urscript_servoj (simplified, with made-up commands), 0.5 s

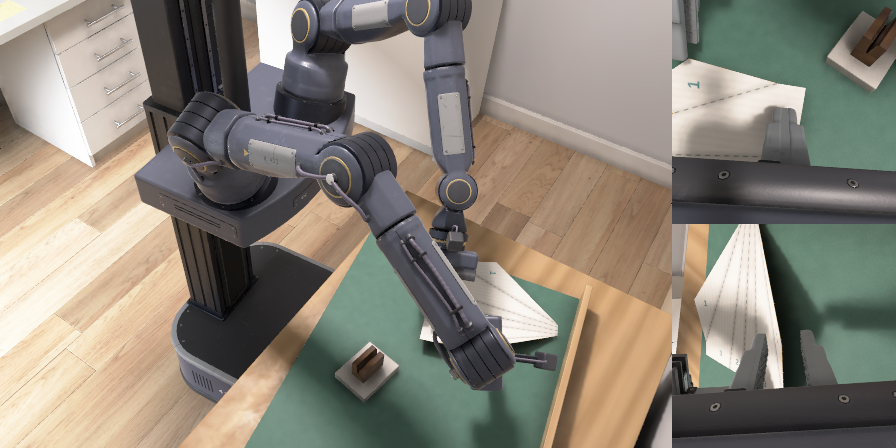R joints 3 70 -38 45 52 84 124, 631 -234 81, -3 61 -79, 39 -73 -57, 30. L joints -28 69 1 82 51 15 85, 522 -200 63, 20 -64 -74, -95 -30 1, 0. Torso joints 541. Base. Camera 687 -889 1039, -32 60 -74, 87 49 1
right: servoj([0.0522, 1.2201, -0.6708, 0.7937, 0.9033, 1.4661, 2.1586])
right: rq_move(185)
left: servoj([-0.4838, 1.1966, 0.0094, 1.4225, 0.8930, 0.2657, 1.4897])
left: rq_move(255)
set_torso([0.541])
set_base([0.000, 0.000, 0.0000])

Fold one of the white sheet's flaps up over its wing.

right: servoj([0.0712, 1.2552, -0.6547, 0.8731, 0.9871, 1.3542, 2.0530])
left: servoj([-0.4359, 1.2876, 0.0575, 1.3697, 0.8960, 0.2242, 1.4317])
